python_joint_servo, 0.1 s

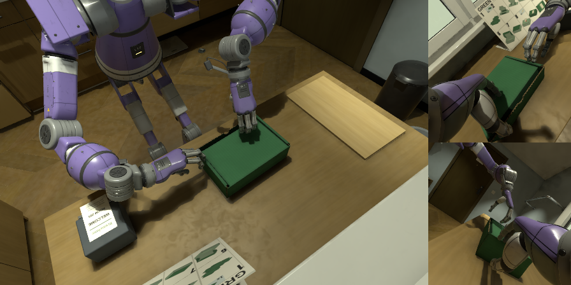R joints 63 35 -33 81 109 -69 -76, 514 -81 67, 4 53 -85, 6 84 53, 49, tips 15 23 125, 21 86 126, 4 88 125, -12 70 122. L joints 124 51 -107 119 60 -59 57, 488 128 112, -13 5 -99, -93 35 14, 68, tips 15 -6 125, 21 -89 126, 4 -90 126, -12 -89 122. Torso joints 380. Base. Camera 927 -206 722, -54 28 -79, 56 82 -9
right.servo_j([1.096, 0.604, -0.573, 1.418, 1.910, -1.201, -1.318])
right.gripper.move(0.049)
right.move_thumb(0.015, 0.023, 0.125)
right.move_index(0.021, 0.086, 0.126)
right.move_middle(0.004, 0.088, 0.125)
right.move_ring(-0.012, 0.070, 0.122)
left.servo_j([2.164, 0.892, -1.866, 2.081, 1.053, -1.029, 1.000])
left.gripper.move(0.068)
left.move_thumb(0.015, -0.006, 0.125)
left.move_index(0.021, -0.089, 0.126)
left.move_middle(0.004, -0.090, 0.126)
left.move_ring(-0.012, -0.089, 0.122)
torso.move(0.380)
base.move(0.000, 0.000, 0.000)

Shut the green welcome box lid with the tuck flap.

right.servo_j([1.109, 0.603, -0.598, 1.446, 1.867, -1.187, -1.269])
right.gripper.move(0.043)
right.move_thumb(0.015, 0.025, 0.125)
right.move_index(0.021, 0.079, 0.125)
right.move_ring(-0.012, 0.069, 0.122)
left.servo_j([2.179, 0.938, -1.875, 2.031, 1.172, -0.925, 0.725])
left.gripper.move(0.057)
left.move_thumb(0.015, -0.005, 0.125)
left.move_index(0.021, -0.088, 0.126)
left.move_middle(0.004, -0.088, 0.126)
